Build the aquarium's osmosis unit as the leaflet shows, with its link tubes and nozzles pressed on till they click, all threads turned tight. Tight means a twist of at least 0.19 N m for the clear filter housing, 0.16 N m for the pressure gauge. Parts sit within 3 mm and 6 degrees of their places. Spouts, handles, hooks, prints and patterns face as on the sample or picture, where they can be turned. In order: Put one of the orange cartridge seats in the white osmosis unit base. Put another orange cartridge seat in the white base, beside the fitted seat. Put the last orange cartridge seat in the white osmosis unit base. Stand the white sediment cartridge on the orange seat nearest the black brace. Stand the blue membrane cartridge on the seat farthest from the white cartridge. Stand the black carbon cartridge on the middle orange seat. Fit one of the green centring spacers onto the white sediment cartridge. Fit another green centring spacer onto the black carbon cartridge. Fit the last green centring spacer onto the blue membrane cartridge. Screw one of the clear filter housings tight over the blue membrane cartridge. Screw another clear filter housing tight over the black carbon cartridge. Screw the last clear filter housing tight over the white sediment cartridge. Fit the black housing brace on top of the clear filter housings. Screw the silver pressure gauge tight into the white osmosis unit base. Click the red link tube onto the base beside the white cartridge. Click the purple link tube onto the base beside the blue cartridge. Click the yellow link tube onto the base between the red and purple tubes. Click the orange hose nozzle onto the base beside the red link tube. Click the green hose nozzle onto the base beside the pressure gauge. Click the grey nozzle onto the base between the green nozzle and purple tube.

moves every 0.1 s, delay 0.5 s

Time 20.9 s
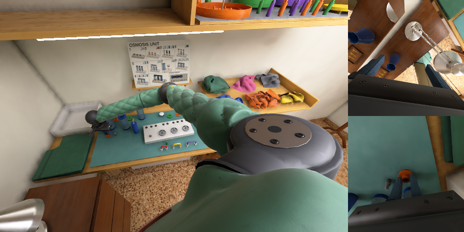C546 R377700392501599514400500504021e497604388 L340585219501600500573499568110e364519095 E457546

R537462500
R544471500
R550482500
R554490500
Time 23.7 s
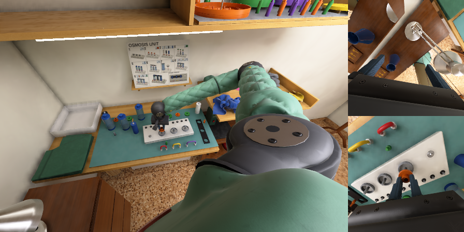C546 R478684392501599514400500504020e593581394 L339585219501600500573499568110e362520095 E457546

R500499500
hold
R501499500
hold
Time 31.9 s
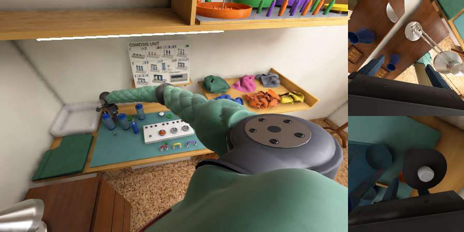C546 R380703431500600500431500573042e492605385 L340584219501600500573499568110e364519094 E457546

R502498499
hold
hold
hold
R502488500500500500490
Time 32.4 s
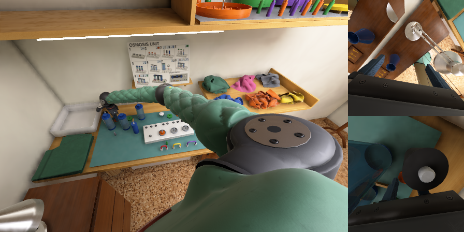C546 R380703431500600500431500573034e491605385 L340584219501600500573499568110e364519094 E457546

R502477500
R504462500
R507452497
R513447497
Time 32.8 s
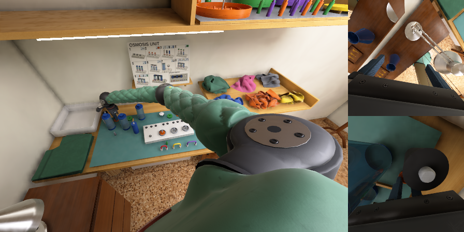C546 R380703431500600500431500573021e492605385 L340584219501600500573499568110e364519094 E457546

R519449495
R527453493
R534460491
R542467489
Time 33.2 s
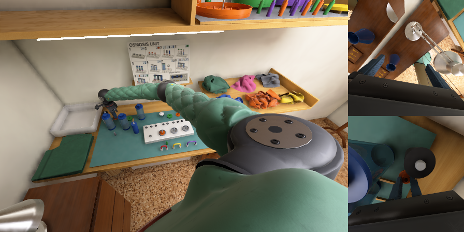C546 R381689430500600501431499573021e498599391 L340585219501600500573499568110e364519094 E457546

R547475488
R550485487
R553490486
R554496485
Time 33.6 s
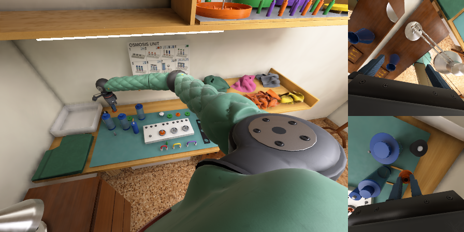C546 R389672428500600501431499573021e514590399 L340584219501600500573499568110e364519094 E457546

R553500485
R554501485
R554501485
R553502485
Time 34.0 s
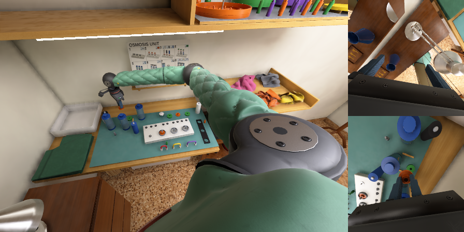C546 R408662423500600501431499573021e536586403 L340584219501600500573499568110e363519094 E457546

R554502486e545494494
R554501486e544491493
R554501485
R553502485
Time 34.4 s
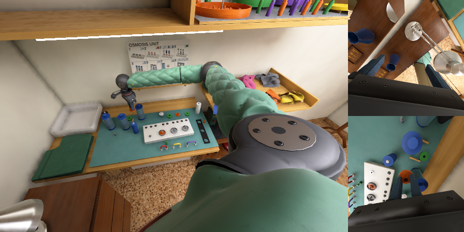C546 R430662416500600501431499573021e558584402 L339584219501600500573499568110e363519094 E457546

R552501486
R551501486
R553502485
R552504486
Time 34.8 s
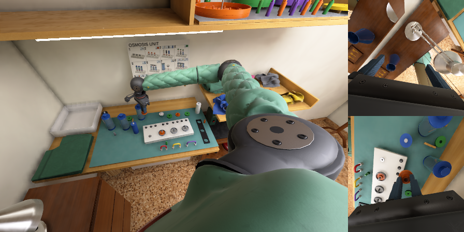C546 R455663409500600501431499573021e579580399 L339584219501600500573499568110e362519094 E457546

R551509486
R545521487
R536532490
R523536493e506503496
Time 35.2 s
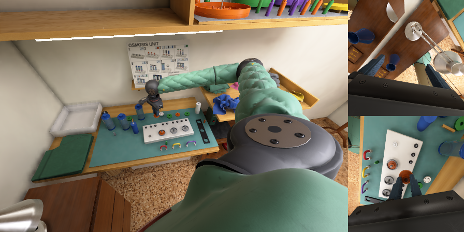C546 R474664404500600500431500573021e599576392 L339584219501600500573499568110e362520095 E457546

R511531497e495505502
R504523498e494507503
R502514499
R501506499
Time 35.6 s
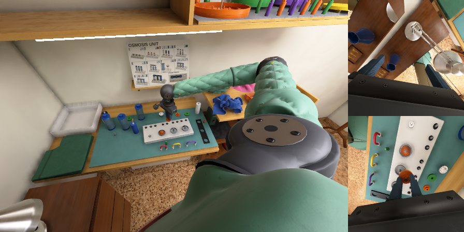C546 R494670399500600500431500573021e613572385 L339584219501600500573500568110e361520095 E457546

R501502499
hold
hold
hold
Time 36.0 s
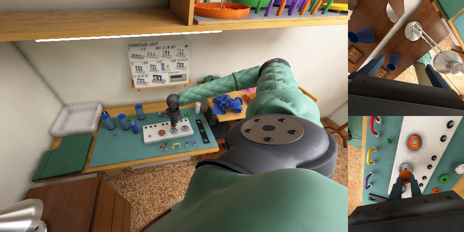C546 R499683398500600500431500573021e613574385 L338585220501600500573500568110e361520095 E457546

hold
hold
hold
R500499499
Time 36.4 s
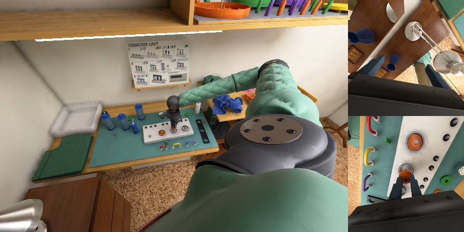C546 R499684398500600500431500573021e612575385 L339584219501600500573500568110e361520095 E457546

hold
hold
hold
hold
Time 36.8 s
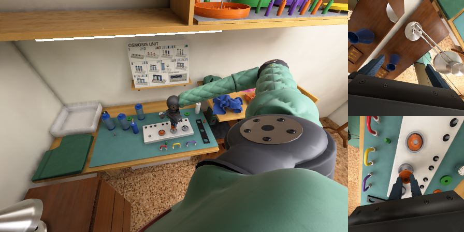C546 R499684398500600500431500573021e612575385 L339584220501600500573500568110e361520095 E457546

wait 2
R501504499
R501509499
R501512499
R501513500
R501515500
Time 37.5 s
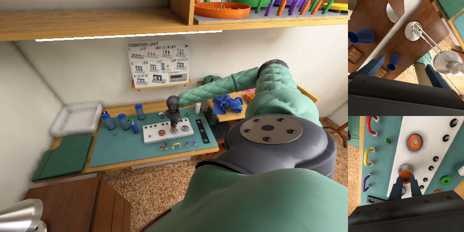C546 R499685398500600500431500573021e612575385 L339584219501600500573500568110e361520095 E457546

R501516499
R501513499
R501509500
R501505499
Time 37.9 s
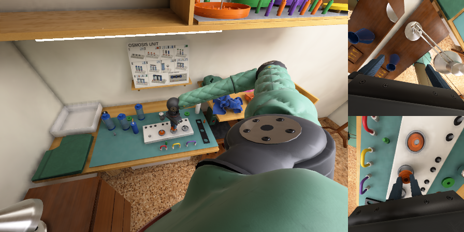C546 R499691398500600500431500573021e611577386 L339584220501600500573500568110e361520095 E457546

R501502499
hold
hold
hold
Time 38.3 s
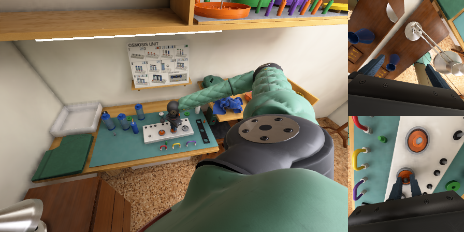C546 R499696398500600500431500573021e609580386 L339584219501600500573500568110e361520095 E457546

R501501499500500500510
hold
hold
hold
hold
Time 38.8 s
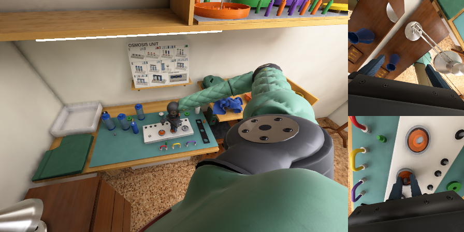C546 R499696398500600500431500573021e609580387 L338584220501600500573500568110e361520095 E457546

hold
R501492501
R501485505500500500511
R503483518
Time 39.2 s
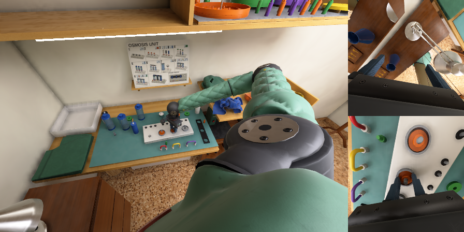C546 R499696398500600500431500573031e609580387 L338584220501600500573500568110e361520095 E457546

R506487531
R508491542
R509494548
R509495551e493497505
R510495552e490498506
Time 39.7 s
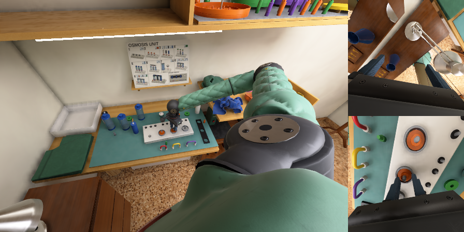C546 R499692401500600500431500573041e610578386 L339584219501600500573500568110e361520095 E457546

R509494552
R509495548
R508497540
R506500529
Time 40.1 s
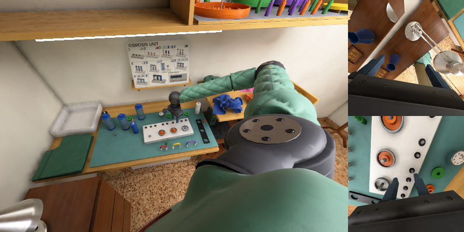C546 R503689424500600500431500573042e609576387 L338584219501600500573500568110e361520095 E457546

R503504517
R501506506
R501505501
R501502499
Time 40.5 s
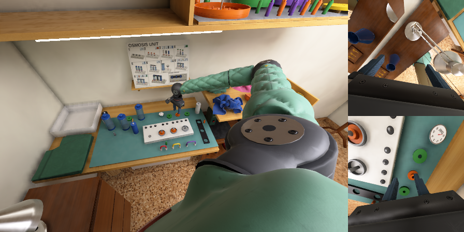C546 R506688442500600499431500573042e606577388 L339585219501600500573500568110e361520095 E457546

hold
hold
R500499499
hold
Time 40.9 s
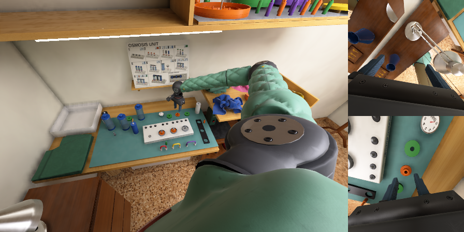C546 R507691447500600500431500573042e604578389 L339585219501600500573500568110e361520094 E457546

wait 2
R501507499
R501516499
R501522499
R501521500
R501517500501501500500
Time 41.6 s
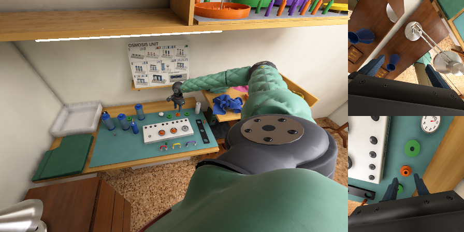C546 R507691447500600500431500573042e604578389 L339585219501600500573500568110e361520095 E457546

R501510499
R501504499
R501501499
R500500499
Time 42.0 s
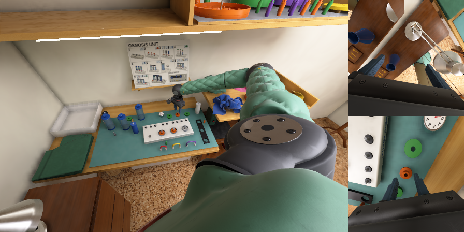C546 R507699447500600500431500573042e601582390 L339585219501600500573500568110e361520095 E457546

R500499499500500500471
hold
hold
hold
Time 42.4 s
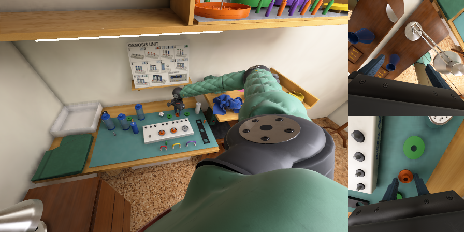C547 R507704447500600500432500573042e600583390 L339585219501600500573500568110e362520094 E457546

hold
hold
R501489498500500500490
R502479495
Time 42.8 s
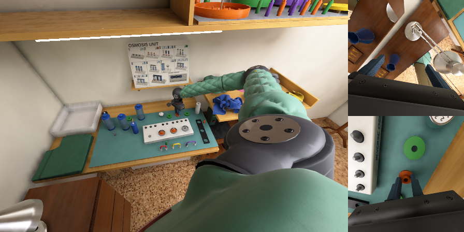C546 R507704447500600500432500573020e600584390 L339585219501600500573500568110e361520095 E457546

R505470486e511486498
R508468474e519482494
R512472463e522484491
R514480455e524487488
R515485451e524487487
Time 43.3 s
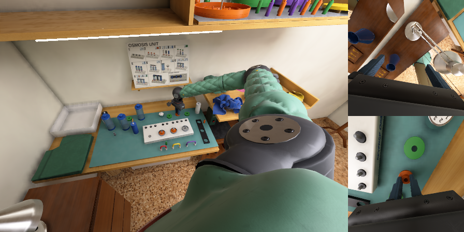C547 R507700446500600500432500573020e602582389 L339585219501600500573500568110e362520094 E457546

R515486451
R515486451
R514486452500499500504
R512490461
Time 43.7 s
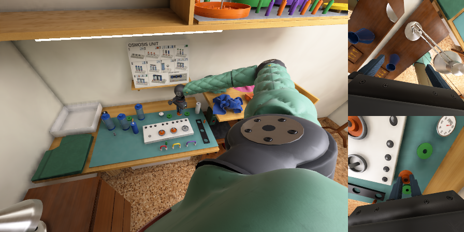C546 R512689432500600501432499573020e613573385 L339584219501600500573500568110e362520095 E457546

R509495470499500500500
R505501482
R502506493
R501506498
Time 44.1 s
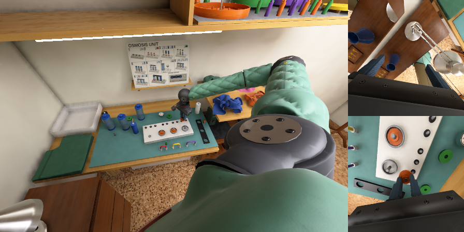C546 R518683411500600501431499573020e624567378 L338585220501600500573500568110e361520095 E457546

R501503499
hold
R501499499
hold
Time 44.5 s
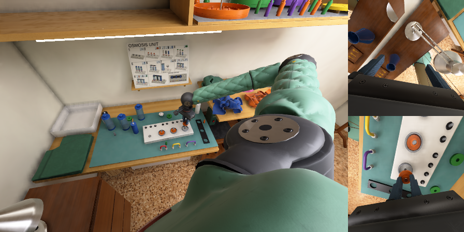C546 R520684403500600500432500573020e626566377 L338585220501600500573500568110e360521096 E457546

hold
R500504499
R500510499501500500500
R500513499
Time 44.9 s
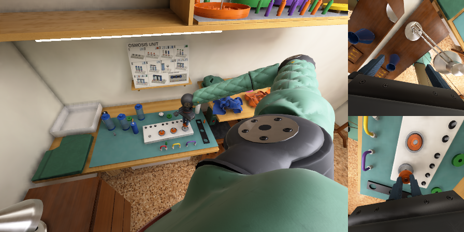C546 R520685403500600500431500573020e627566376 L338585220501600500573500568110e361520095 E457546

R501513499
R501514499
R500515498
R500512499
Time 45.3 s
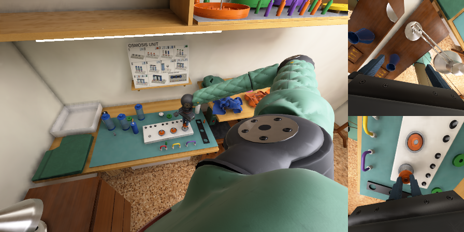C546 R520687403500600501431500573020e626567377 L338585220501600500573500568110e361520095 E457546

R500508500
R501504499
R501502499
hold
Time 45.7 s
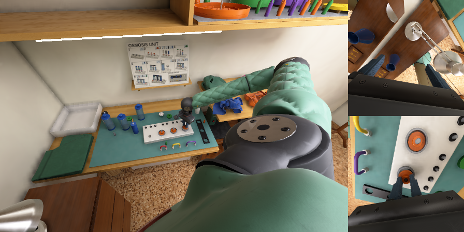C546 R520694403500600501431500573020e624570378 L338585220501600500573500568110e361520095 E457546

hold
hold
hold
R500500499500500500511
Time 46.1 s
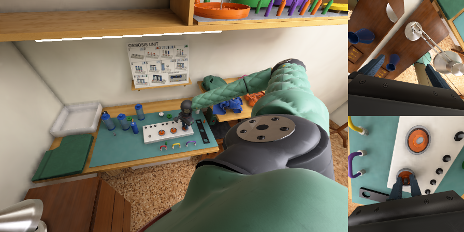C546 R520696403500600501431499573020e623571379 L338585220501600500573500568110e361520095 E457546

hold
hold
R501500499
hold
hold
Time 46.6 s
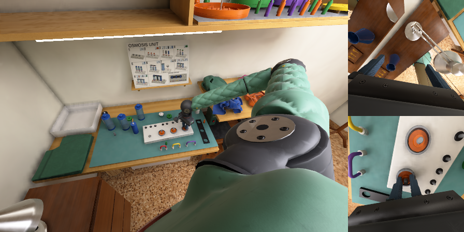C546 R520696403500600501431500573020e623571379 L338585220501600500573500568110e361520095 E457546

R502491501
R504482505500501500529
R510478516500503500500
R517479527500506500500
R523480537500510500500
R525481542500512500500
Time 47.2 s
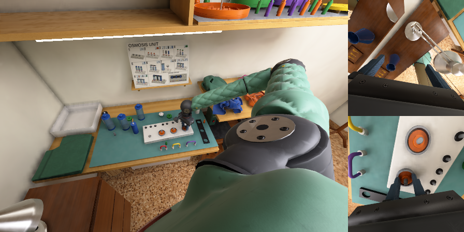C546 R520695403500600501431500573031e623571379 L338585220501600500573500568110e361520095 E457546

R526481545500514500500
R525482543500515500500
R526482544501516500500
R525481543501516500500
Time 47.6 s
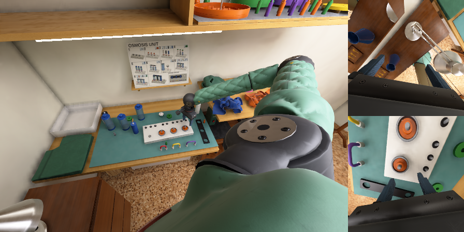C546 R527687414500600501438500579060e627566376 L338585220501600500573500568110e361520095 E457546

R525481542500514500500
R525481542500513501500
R520486534501509500500
R516491526501506500500
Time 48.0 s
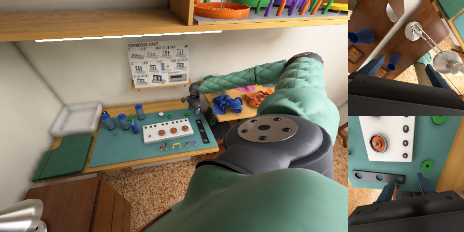C546 R539679436500600500460500591060e630562374 L338585220501600500573500568110e360520095 E457546

R509498515
R504504506500501500500
R501505501
R500502499
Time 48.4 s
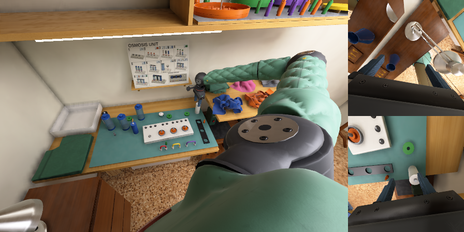C546 R547673451500600500475500597060e630561373 L338585220501600500573500568110e360520095 E457546

R499500498
hold
hold
hold
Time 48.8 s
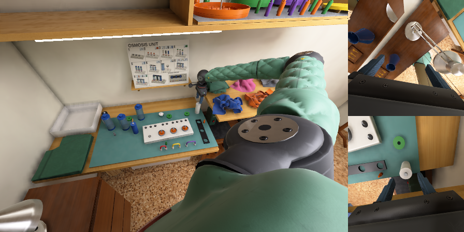C546 R550674456500600500477500597060e629562374 L338585219501600500573500568110e360520095 E457546

hold
hold
R499497498
hold
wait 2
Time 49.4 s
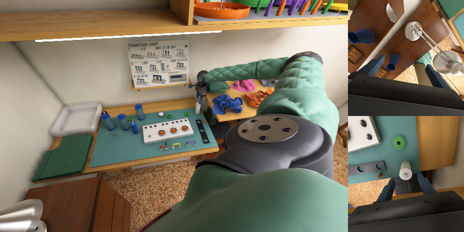C546 R550675456500600500477500597060e629563374 L338585220501600500573500568110e361520095 E457546

R501507498
R502516498
R502523498e489508509
R501524499
R500518499
R500511498
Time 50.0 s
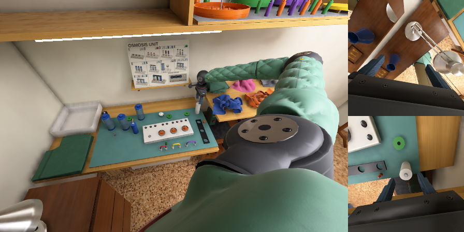C546 R550676456500600500477500597060e629563375 L338585220501600500573500568110e361520095 E457546

R501505498
R501502498
hold
hold
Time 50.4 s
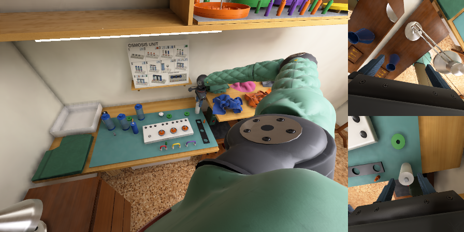C546 R550685455500600500477500597060e626565377 L338584220501600500573500568110e360520095 E457546

R499498499500500499471
hold
hold
hold
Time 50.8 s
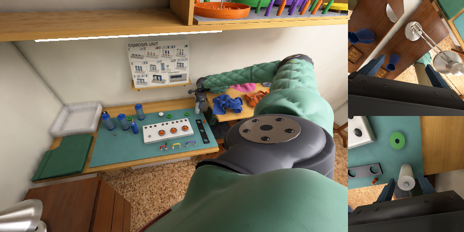C546 R550688455500600500477500597060e625566377 L338584219501600500573500568110e361520095 E457546

hold
hold
hold
hold
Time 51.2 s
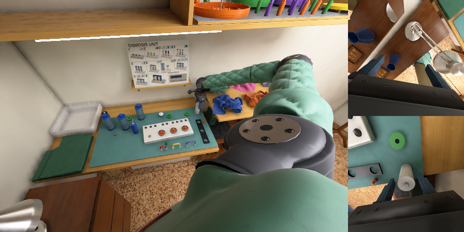C546 R550688455501600500477500597039e625566377 L338584220501600500573500568110e361520095 E457546

R499489497500500500490
R497481493
R491478482501501500500
R484480470500503500500
R479481462500505500500
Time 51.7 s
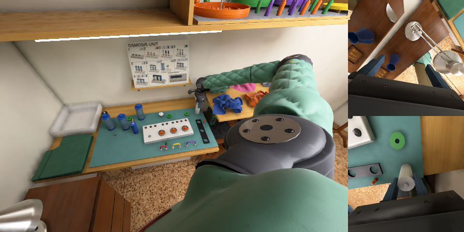C546 R550688455501600500477500597039e625566377 L338584219500600500573500568110e361520095 E457546

R476482457500506500500
R474483454500507500500
R474484455499508500500
R475484455499508500500
